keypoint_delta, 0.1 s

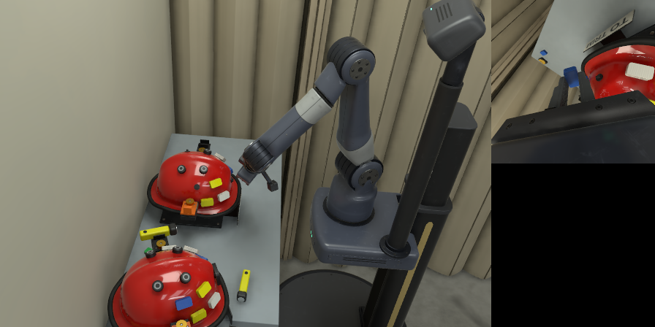R 61 943 1185, -5 76 65, -57 51 -64, 21. Base. Camera 1125, 3 61 79, 100 -5 0

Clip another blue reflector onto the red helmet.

R483494468478498499506479525 B500500500
